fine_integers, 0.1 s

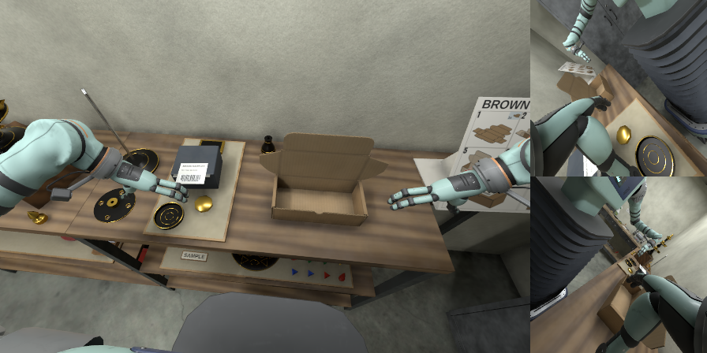R 362 -296 141, -2 14 -99, -8 99 14, 81, tips 13 -31 89, 18 110 90, 3 111 91. L 339 290 123, 1 0 -100, -8 100 0, 81, tips 13 31 88, 18 -110 90, 4 -111 91. Base. Head 6 50. Camera 100 7 577, 59 7 -81, 10 -99 -1
36165,-29647,14130,1291,-31192,-2238,8060,1281,-3125,8906,1767,10980,9001,299,11055,9104,33934,28981,12275,-1230,31325,-10,8060,1320,3095,8849,1785,-10984,8968,379,-11067,9076,0,0,0,1046,8724

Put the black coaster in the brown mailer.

36231,-29647,14096,1291,-31194,-2244,8060,1274,-3127,8900,1786,10953,8980,307,11074,9095,34976,29744,8582,-513,31361,-18,8060,1264,2070,9786,1784,-9859,9846,379,-9932,9956,-14,-15,-1,1043,8723
